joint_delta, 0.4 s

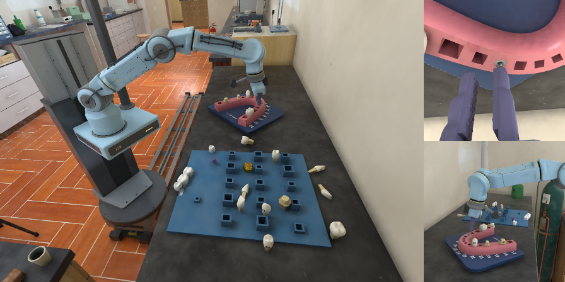R joints -28 55 12 49 -32 78 -23, 659 383 79, 14 11 -98, -61 79 0, 16. Torso joints 451. Camera 1017 -368 491, -51 61 -61, 79 61 -6

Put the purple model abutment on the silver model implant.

R585416507644534427491505
